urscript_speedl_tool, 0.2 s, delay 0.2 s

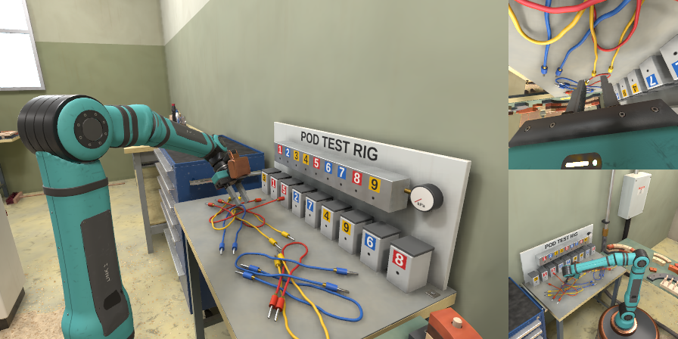R -52 378 908, 47 73 -49, 73 -1 69, 27. Camera 479, -1 28 96, 100 2 0

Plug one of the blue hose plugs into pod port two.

speedl(in_tool([-0.037, -0.100, 0.022, 0.46, 0.05, 0.54]), a=5)
rq_move(192)
